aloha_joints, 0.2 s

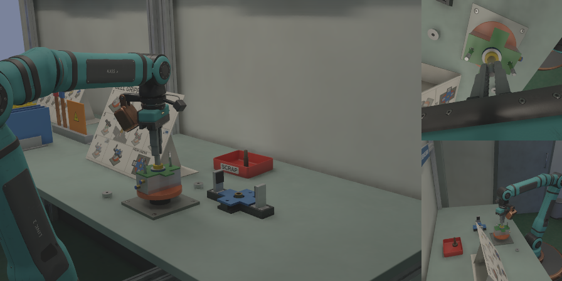R joints -19 -22 119 0 82 -105, 415 121 160, 0 0 -100, -83 -56 0, 11. Camera -416 -1111 584, 62 74 -26, 76 -65 -4
[-0.329, -0.377, 2.077, -0.001, 1.440, -1.831, 0.10]

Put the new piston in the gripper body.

[-0.329, -0.377, 2.087, -0.001, 1.429, -1.831, 0.00]
